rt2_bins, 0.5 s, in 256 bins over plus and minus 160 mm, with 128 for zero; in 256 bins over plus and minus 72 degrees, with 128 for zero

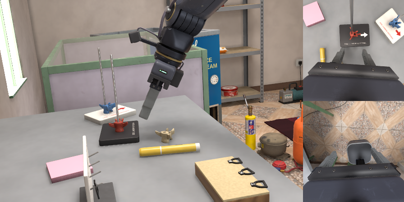R 438 81 132, 0 0 -100, 0 -100 0, 110. L 572 553 62, 18 42 -89, 91 -41 -1, 56. Camera -180 788 294, 92 -30 -26, -34 -94 -8

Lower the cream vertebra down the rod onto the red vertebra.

0 128 128 128 128 128 128 0 81 104 128 128 128 71 125
